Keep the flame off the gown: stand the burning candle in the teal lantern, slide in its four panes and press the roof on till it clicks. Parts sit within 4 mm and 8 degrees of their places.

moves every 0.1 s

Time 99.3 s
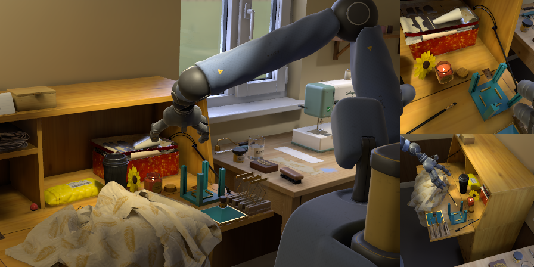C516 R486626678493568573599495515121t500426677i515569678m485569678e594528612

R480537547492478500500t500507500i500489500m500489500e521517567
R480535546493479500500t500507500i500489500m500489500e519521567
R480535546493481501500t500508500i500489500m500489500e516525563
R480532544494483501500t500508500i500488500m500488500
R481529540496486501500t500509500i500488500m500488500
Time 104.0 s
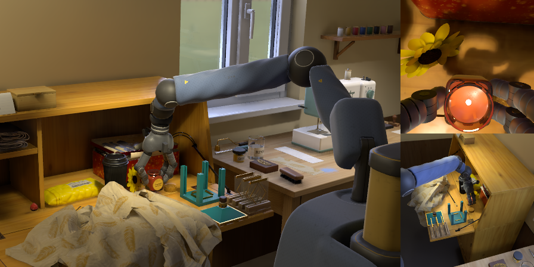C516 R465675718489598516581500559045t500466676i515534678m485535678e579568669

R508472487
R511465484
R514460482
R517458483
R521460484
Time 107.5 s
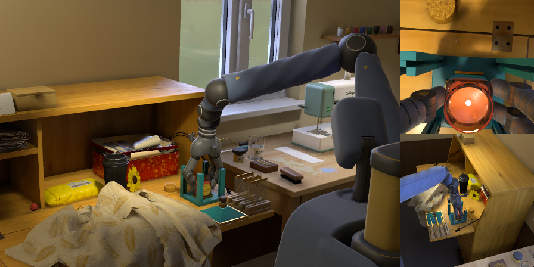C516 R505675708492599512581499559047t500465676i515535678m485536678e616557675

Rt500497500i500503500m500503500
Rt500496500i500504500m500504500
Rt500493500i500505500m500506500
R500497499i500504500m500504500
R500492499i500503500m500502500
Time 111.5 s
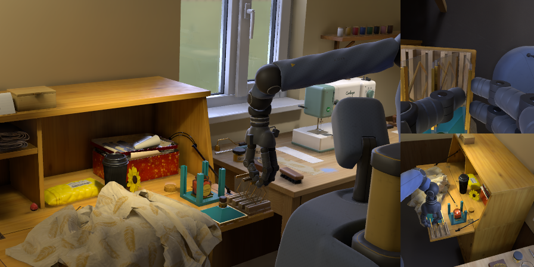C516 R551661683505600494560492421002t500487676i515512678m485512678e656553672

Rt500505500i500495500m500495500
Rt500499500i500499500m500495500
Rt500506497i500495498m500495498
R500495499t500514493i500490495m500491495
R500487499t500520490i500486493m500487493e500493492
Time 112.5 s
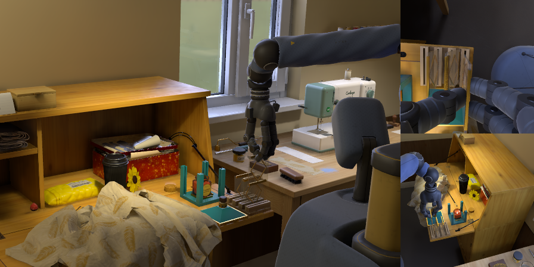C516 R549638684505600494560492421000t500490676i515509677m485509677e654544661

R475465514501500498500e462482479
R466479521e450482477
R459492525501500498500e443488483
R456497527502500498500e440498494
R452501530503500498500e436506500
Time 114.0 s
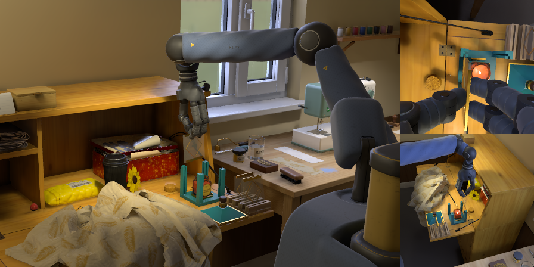C516 R498634716512599498559492420000t500490676i515509677m485509677e579548644

hold
hold
R500501499
R502503500500500501500
R502505500
R502505500
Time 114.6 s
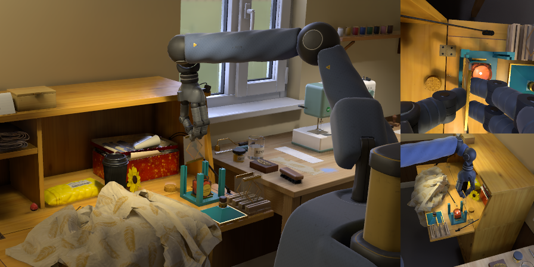C516 R498635716511599498560492420000t500490676i515509677m485509677e581549647

R499503498499500500500
R498502498
R500502499499501502500
R502503500498501504500
R505503502497500504500
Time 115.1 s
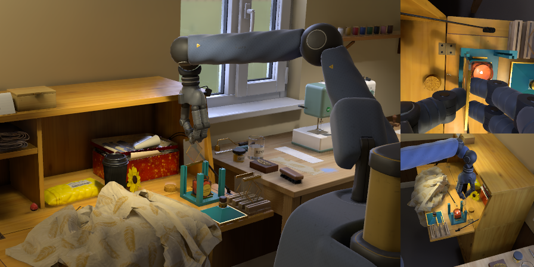C516 R498637716509600496559492420000t500490676i515509677m485509678e585550652

R504503501497500504500
hold
hold
hold
hold
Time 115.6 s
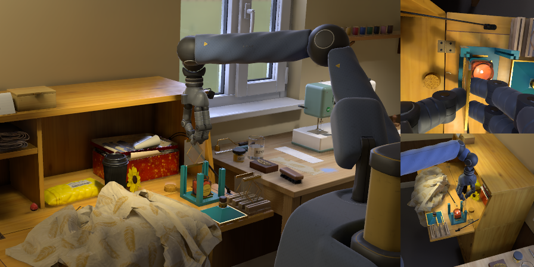C516 R499639717504600493559492420000t500490676i515509677m485509678e590550656

R500507500
R500516500
R500523499499499500500
R501525499
R501527499
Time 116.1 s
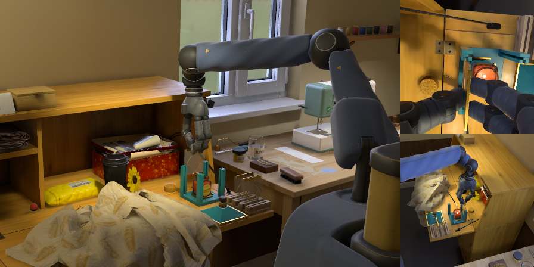C516 R500648717505600492560491421000t500490676i515509677m485509677e593554663

R500527498
R500524499
R500519499
R500512499
R500508499t500513494i500490496m500489495
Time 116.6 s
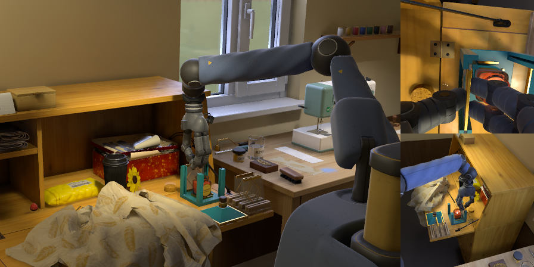C516 R500661717505600492560491421000t500490676i515509677m485509677e596560670

R500504499t500505498i500497499m500496499
Rt500499500i500501500m500501500
R500503499t500498500i500502500m500502500
Rt500497500i500503500m500503500
Rt500496500i500504500m500504500
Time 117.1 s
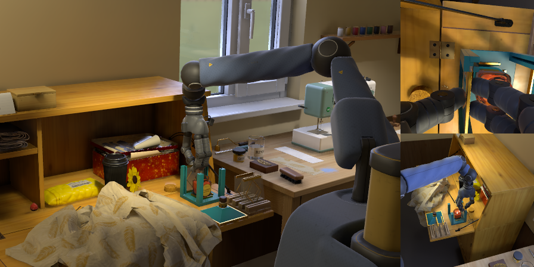C516 R500663717504600492560491421002t500487676i515512678m485512678e596560671

hold
Rt500497500m500503500
Ri500502500m500502500
R499494499t500498500
R500485499
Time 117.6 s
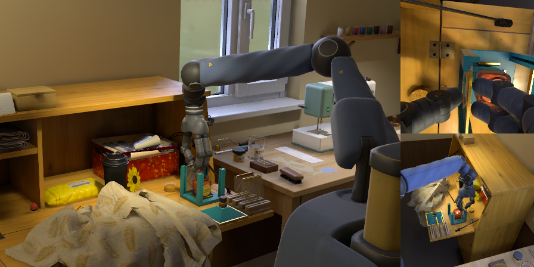C516 R500662717504600492560491421010t500483676i515516678m485516678e596560671

R503478496m500501500
R509475492
R519478487
R528483481
R536490476500500499500e539486497
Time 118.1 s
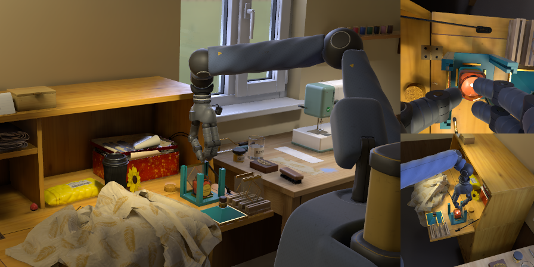C516 R508651712504600493560492421011t500482676i515516678m485516678e606553667

R541495472e545487498
R543498469
R545499469
R544499471
R541499472
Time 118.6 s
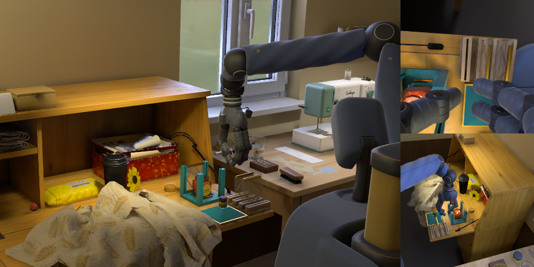C516 R533650697504600494560493421011t500482676i515516678m485517678e635548667

R536498475500500499500e537497495
R529499480e529498494
R518499486
R507499494
hold
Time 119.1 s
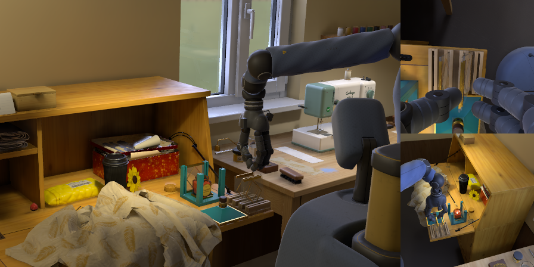C516 R546650689505600494560493421011t500482676i515516678m485517678e650547665

hold
hold
R499501500505500503500
R498504502510500507500
R498506503513500510500
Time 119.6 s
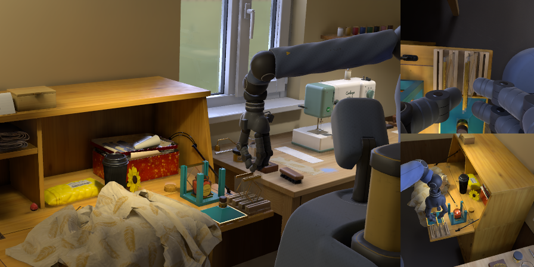C516 R546651690500600501560501420011t500482676i515516678m485517678e654548666

R496507503514500511500
R496508502512500509500
R498508501508500506500e514505502
R498506500504500503500
R500504499
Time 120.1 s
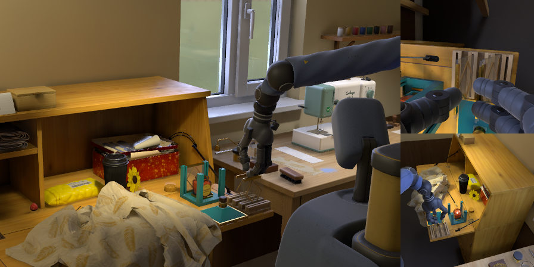C516 R544655692486597519558524422011t500482676i515516678m485516678e663551667

R500502499
Rt500500501i500501501
Ri500502501m500502501
Ri500503502m500502502
Rm500503502
R501500497e503506506
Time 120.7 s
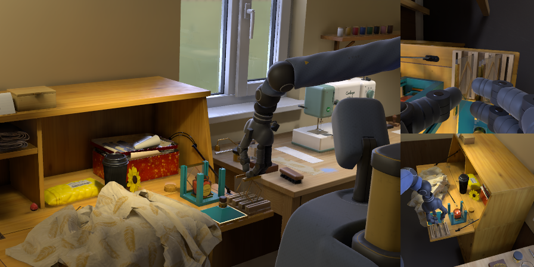C516 R544656692486597519558524422010t500482677i515515678m485515678e664551667

R503501494i500504502m500504502e506509509
R505501491e507510509
R506501489m500505502e508510509
R507502488i500505502
R509502487
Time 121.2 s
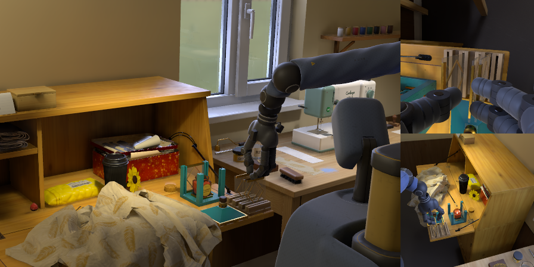C516 R547656687485597520558524422009t500482677i515514678m485514678e667555670

R510503485i500506502m500506502
R510505485i500506502m500506502
R509507487m500506502
R508507488i500505501
R507502489i500501500m500501500e509501498
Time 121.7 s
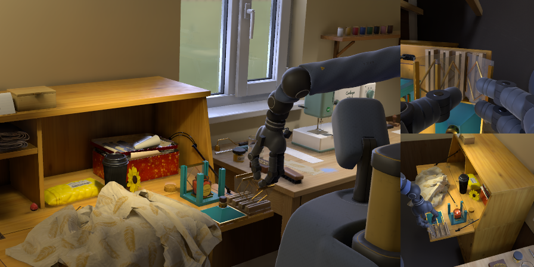C516 R553658681486597519558524422015t500482677i515520679m485521680e672556670

R506494488501500501500i500498499m500497499e512498494
R508493485506500505500i500496499e521500492
R511495483511500508500m500497499
R512497483513500509500
R510499484513499509500
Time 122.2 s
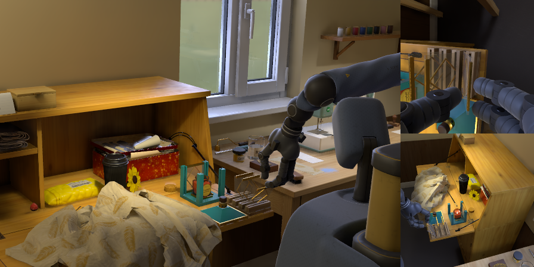C516 R558656673473590535554544428012t500482677i515517678m485517678e683555665

R505500490508500505500
R501500496502500502500
hold
hold
R499505502500500499500
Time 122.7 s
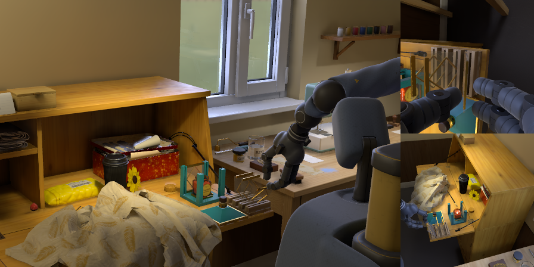C516 R559657672470587539553549430012t500482677i515517678m485517678e686555663

R497511506e494504507
R496514508e494506509
R496514507e494507510
R496511505
R497507502t500505500i500495500m500495500
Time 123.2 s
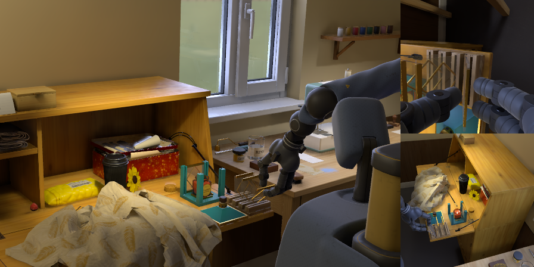C516 R557664676471588539553548430012t500482677i515517678m485517678e682557668

R498503501t500506500i500494500
R499501500t500506500m500494500
Rt500506500i500494500m500494500
Rt500501500i500495500m500494500
Rt500506497i500496498m500497498
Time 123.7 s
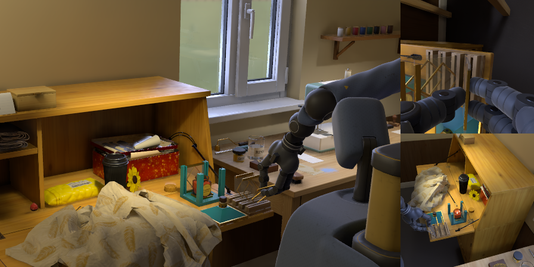C516 R556665677471587539553549430000t500487678i515510679m485510679e681558669

Rt500513493i500492495m500492495
Rt500520489i500487493m500488493
Rt500519490
R501495497500500499500t500518491i500486494m500487494
R502489495499500499500
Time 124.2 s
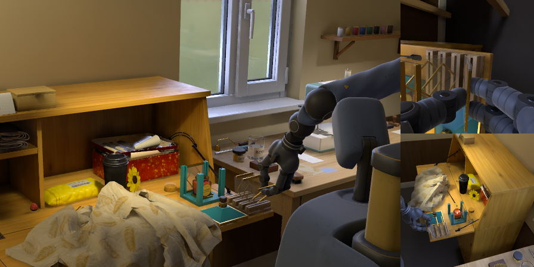C516 R557664676472588538553548430000t500490676i515510678m485509677e681557668

R502479494496500497500
R502469495492500494500e505493489
R500460497486500490500e496488487
R499451500481500486500e482483488
R494450503479501484500e464478490
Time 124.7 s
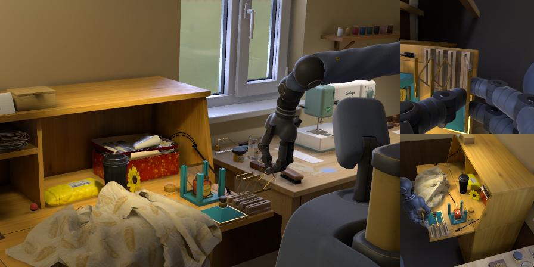C516 R558644675488598516560520422000t500490676i515509678m485509677e679552662

R486455506480501485500e447475489
R476465511485500487500
R466476517491500491500
R457488521496501494500
R451497525500501496500
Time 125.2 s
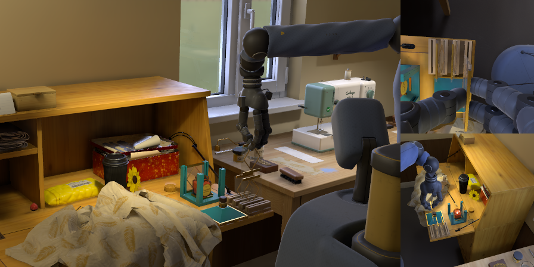C516 R541631683507600495560492420000t500490676i515509678m485509677e646541657

R448501526502500497500e432497497
R448501526503500498500
R453502523503500498500e438501491
R461504520e446498482
R471503515502500499500e460497482
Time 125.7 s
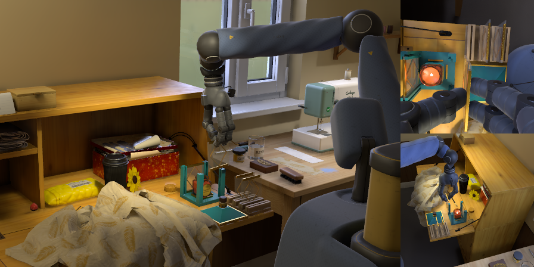C516 R516633696512599497559490420000t500490676i515509678m485509677e611539650

R482503509503500500500e476499490
R491503504e490501497
hold
hold
hold
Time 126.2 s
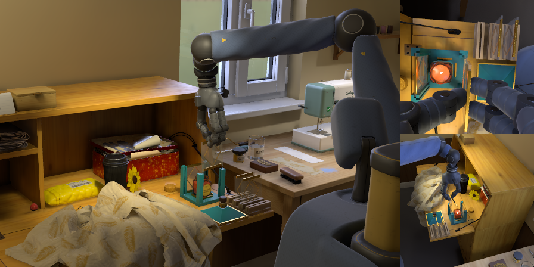C516 R512634697511599499559492420000t500490676i515509678m485509677e604539646

hold
R499499499
hold
hold
R499499499
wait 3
R500500498
R500501499
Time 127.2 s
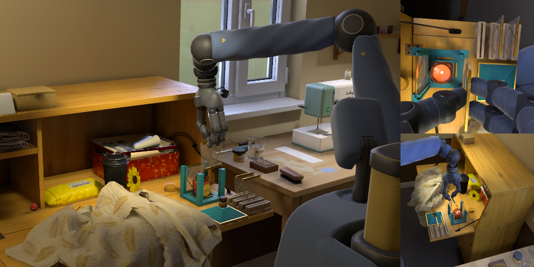C516 R512634698511599499559492420000t500490676i515509678m485509677e605539647

R500502499
R500503499
R499503498
R498502498499500500500
R500502499498500502500
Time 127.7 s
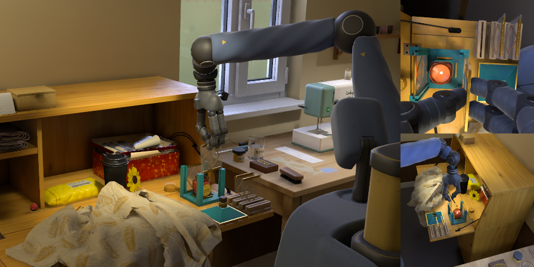C516 R512637698511599499559492420000t500490676i515509678m485509677e605540649

R502502500498500503500
R504503501498500504500
R503503501497500504500
hold
hold
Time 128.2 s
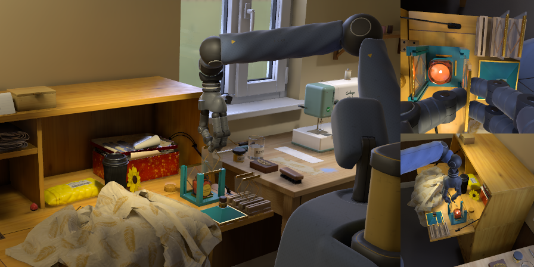C516 R513639699505600494560492420000t500490676i515509678m485509677e612542656

R499498498t500517492i500485493
hold
hold
hold
R500507498
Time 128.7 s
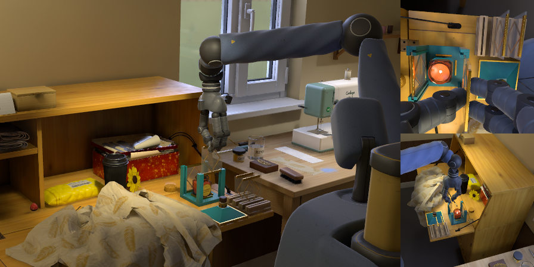C516 R513639699505600494560492420000t500490676i515509677m485509677e612542656

R500516498
R500523500
R499526500
R499527499500499501500
R500526499
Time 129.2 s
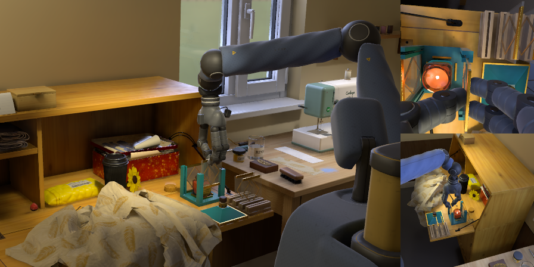C516 R513652699505600494560492421000t500490676i515509677m485509677e614548664

R501524499e501510513
R499520498501500500500e498508509
R499513498
R500507499t500513494i500489495m500490496
R500503499t500504499i500496499m500497499
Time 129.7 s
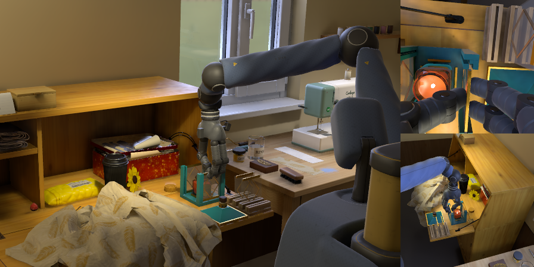C516 R513661699505600494560492421000t500490676i515509677m485509677e615552669

R500503499t500499500i500501500m500501500
Rt500498500i500502500m500502500
Rt500497500i500503500m500503500
Rt500496500i500504500m500504500
hold
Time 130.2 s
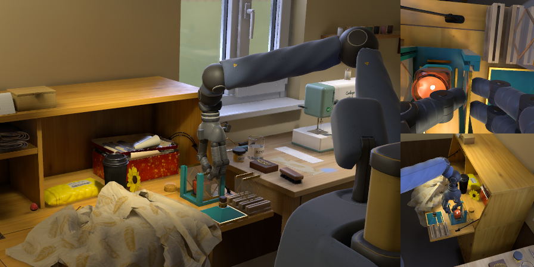C516 R513663699505600494560493421004t500486676i515513678m485513678e615553669

Rt500497500i500503500
Rt500498500m500502500
hold
Rt500499500i500501500
R500498498
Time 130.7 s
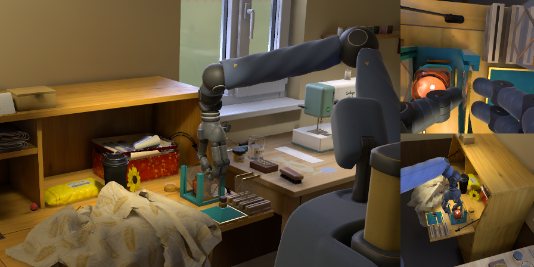C516 R513662699505600494560493421010t500483676i515516678m485516678e615553669

hold
hold
hold
R500489499
R502480498
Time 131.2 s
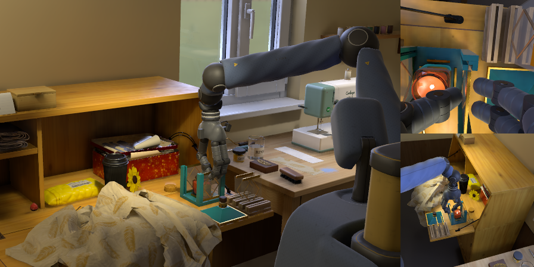C516 R514661699505600494560493421011t500483676i515516678m485516678e615552669

R509475495
R519476493
R531482490
R541488486499500500500
R546493484e545494496
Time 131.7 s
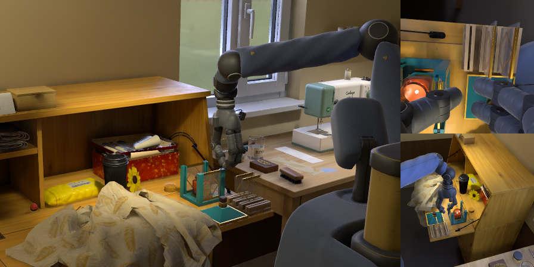C516 R527651695504600494560493421011t500482676i515516678m485516678e630546665

R546497484
R539499486
R530499489499500499500
R515499493
R504499497
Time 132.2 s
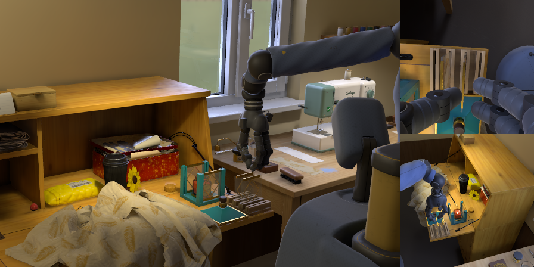C516 R546650689504600494560493421011t500482676i515516678m485516678e649545663

hold
hold
R499505499
R499512499
R499515499
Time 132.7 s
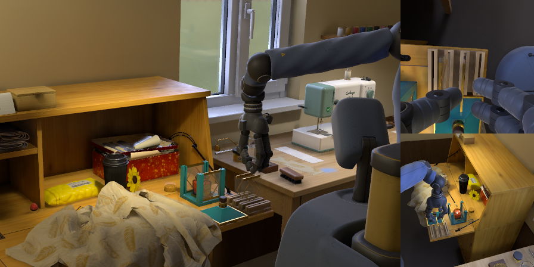C516 R546653689505600494560492421011t500482676i515516678m485516678e649547665

R499515499e498506508
R500513498
R501510497
R501507497
R501505497t500504500i500496500m500497500
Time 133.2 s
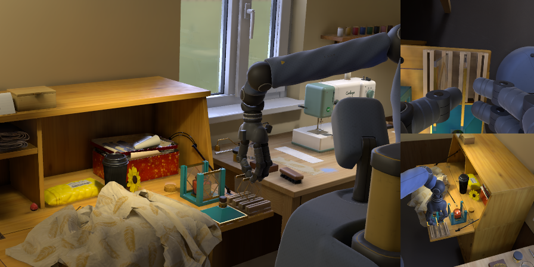C516 R546660689505600494560492421011t500482676i515516678m485516678e649549668

R501503498m500496500
R500501498t500504500i500495500
Rt500504500i500495500m500496500
R499499499t500504500i500495500m500496500
Rt500504500i500495500m500496500
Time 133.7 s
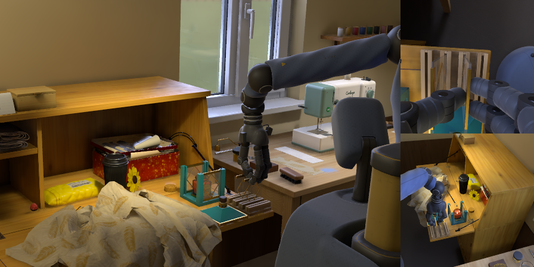C516 R546661688505600494560492421001t500488677i515511678m485511678e649550669

Rt500501500i500499500m500501500
R500498499t500507496i500494497m500496498
R500492499t500514493i500489495m500490496
R500484499t500519490i500485492m500486493
R499472498i500486493
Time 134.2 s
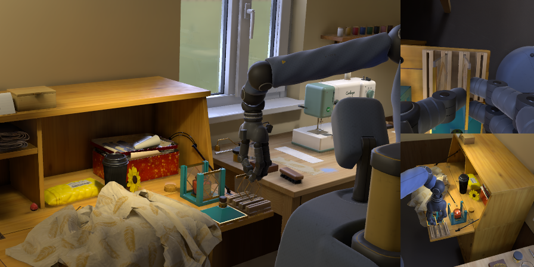C516 R547658689505600493560492421000t500489676i515509678m485510677e650548667

R499462498i500486493m500487494e497484480
R497454499501498499500i500486494
R494451500501495499500
R487458502501489500500
R480469504501482500500
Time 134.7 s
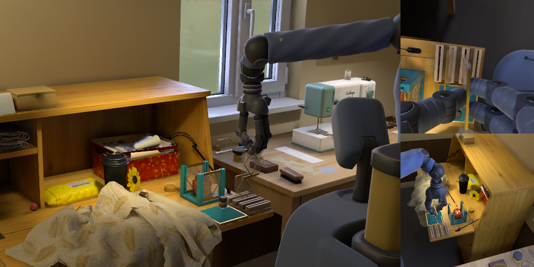C516 R544635689505600495567493426000t500490676i515509678m485510677e645538653

R471483506501473499500e459485477
R464493507502467499500e456493488
R460498508503464499500e458501498
R460500509503463500500e461503498
R460500508502463500500e465506501
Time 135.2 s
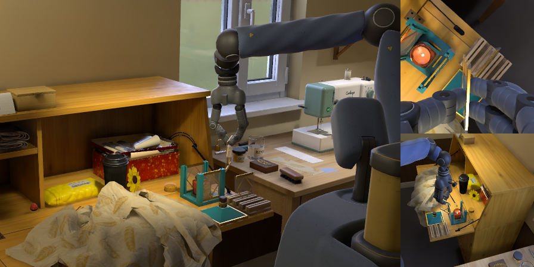C516 R524631694508600502597493479000t500490676i515509678m485510677e622535646

R461500507502462500500e467507502
R461502508502462500500e470509506
R462501508503464500500e473508504
R467502507502469501500e478510508
R473502504502475501500e485510509
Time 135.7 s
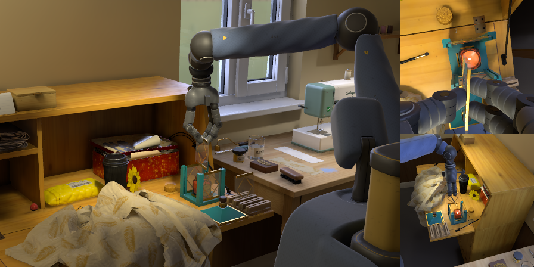C516 R503632698504599509589492545000t500490676i515509678m485510677e605539646

R483504503502484501500
R491503501501491500500
R496501500
R498499499500499501500
hold
